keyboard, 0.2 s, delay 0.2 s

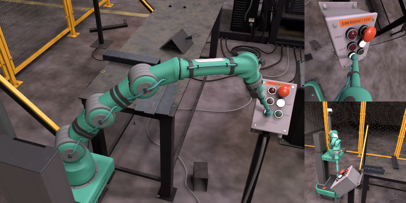R 482 870 993, 50 86 6, 77 -41 -49, 40. Camera 1145, -2 62 79, 100 3 0

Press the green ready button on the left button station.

> a3 r7 s2
